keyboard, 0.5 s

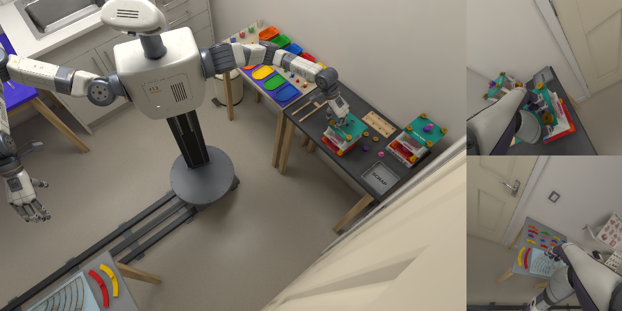R -673 872 312, 0 100 0, 30 0 -95, 96, tips 15 -12 123, 21 106 124, 4 106 125, -13 107 122, -28 104 102. L 390 1112 749, -1 100 1, -69 -2 72, 17, tips 16 -30 124, 24 -64 126, 6 -60 125, -10 -40 61, -21 -40 55. Base. Camera 1276, -5 88 47, 100 6 0

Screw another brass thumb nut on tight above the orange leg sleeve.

L> d1 s3 k1 e55 x15 ring 0 -1 -3 little -1 -1 -3
